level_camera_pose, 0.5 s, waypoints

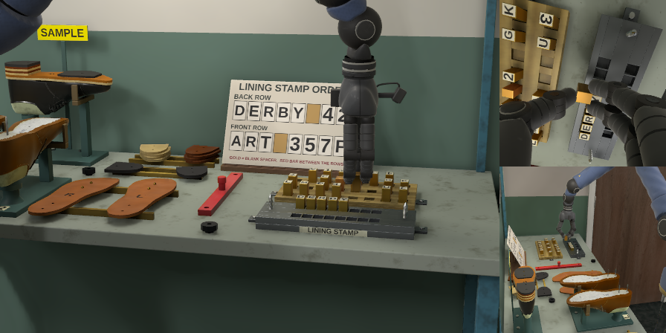R 195 399 1488, 1 100 4, -6 5 -100, 13, tips 0 -19 176, 15 16 177, -15 17 178. Base. Camera 1294, 0 25 97, 100 1 0
R549600622501600504494505400013t500500500i500500500m500500500 B500500500

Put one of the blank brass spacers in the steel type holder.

R548605616501600505492505400000t500504499i500498499m500496499
